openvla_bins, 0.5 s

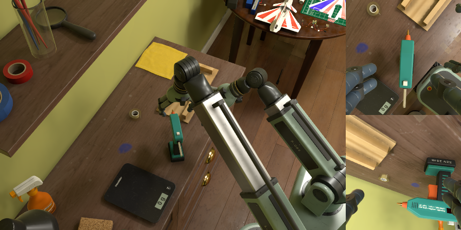R 114 -25 1456, -70 42 57, 18 89 -43, 110, tips 0 -64 146, 12 63 147, -12 64 147. L 13 -18 1322, -11 47 88, 98 -7 16, 74, tips 0 46 145, 12 -45 147, -12 -45 147. Camera 1299, 2 -60 -80

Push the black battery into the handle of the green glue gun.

done
